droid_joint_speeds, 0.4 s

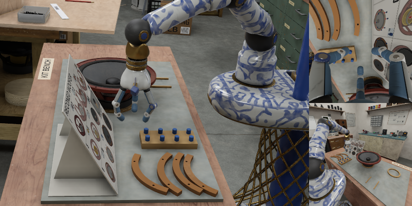R joints -51 49 -28 69 23 68 58, 531 331 140, -1 0 -100, 80 -59 0, 62, tips 0 -39 146, 34 20 146, -34 19 146. Torso joints 580. Base. Camera 660 1609 796, -13 -89 -43, -99 11 7

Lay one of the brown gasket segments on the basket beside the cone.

[-0.14, 0.51, 0.06, -0.65, 0.05, 0.11, 0.53, 0.56, 0.000, 0.000, 0.000, 0.000, 0.000, 0.000, 0.000, 0.000, 0.000, 0.000, 0.000, 0.000, 0.000]
